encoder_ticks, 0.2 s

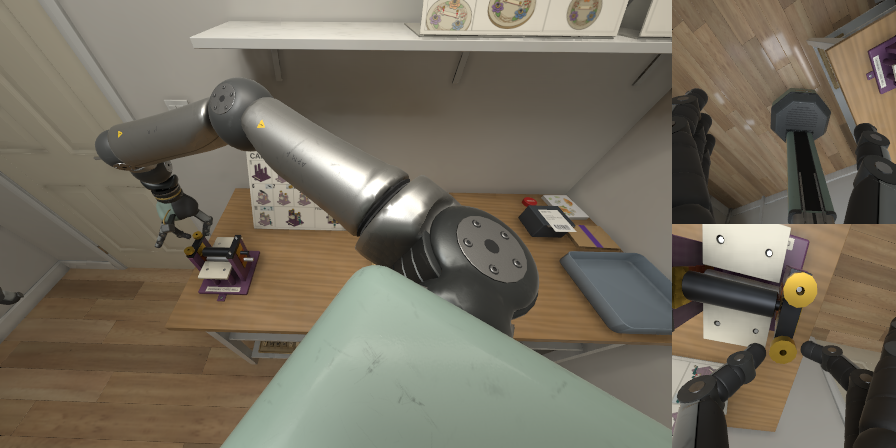R joints 104 8 -131 53 -63 34 86, 697 -160 180, 2 2 -100, 60 80 3, 31, tips 0 -26 145, 23 93 137, 0 23 146, -23 92 137. L joints 133 21 -130 84 -73 42 -125, 594 193 372, 0 0 -100, 0 -100 0, 126, tips 0 76 145, 23 -74 147, 0 -74 147, -23 -74 147. Torso joints 818. Base. Head -54 48. Camera 104 -63 703, 39 -54 -75, -81 -59 0
3236,2144,553,2654,1333,2437,3023,31,0,-26,145,23,93,137,0,23,146,-23,92,137,3562,2284,566,2999,1216,2522,622,126,0,76,145,23,-74,147,0,-74,147,-23,-74,147,818,0,0,2048,1437,2595

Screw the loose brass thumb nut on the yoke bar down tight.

3265,2125,465,2677,1419,2506,2767,33,0,-27,145,23,101,131,0,24,146,-23,100,132,3562,2284,566,3000,1216,2521,622,126,0,76,145,23,-74,147,0,-74,147,-23,-74,147,818,0,0,2048,1437,2595
